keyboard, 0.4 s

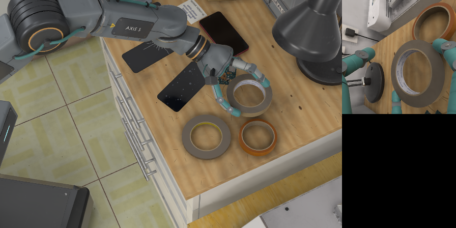R 165 1122 663, 78 50 -36, -46 86 21, 106, tips 0 -50 147, 61 29 148, -59 27 147. Camera 1205, -2 88 47, 100 3 0

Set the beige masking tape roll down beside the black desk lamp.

> d30 f20 w27 x15
